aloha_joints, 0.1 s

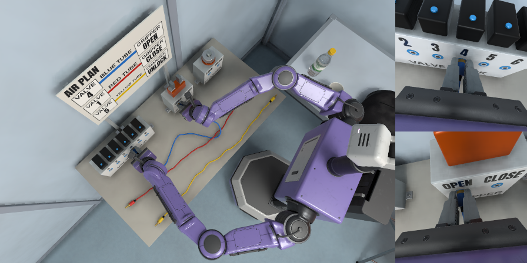R joints 103 1 64 67 -95 -76 -68, 692 8 88, 70 -15 -70, -21 -98 0, 14. L joints 96 48 72 73 70 33 16, 756 305 88, 76 -16 -63, -21 -98 0, 14. Torso joints 710. Base. Camera 416 325 1188, 13 -22 -97, -86 -51 0
[1.671, 0.839, 1.250, 1.276, 1.226, 0.573, 0.275, 0.15, 1.791, 0.013, 1.113, 1.161, -1.654, -1.323, -1.192, 0.15, 0.710, 0.000, 0.000, 0.000]

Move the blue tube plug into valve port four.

[1.671, 0.841, 1.249, 1.280, 1.226, 0.575, 0.275, 0.27, 1.792, 0.013, 1.112, 1.164, -1.652, -1.325, -1.190, 0.32, 0.710, 0.000, 0.000, 0.000]
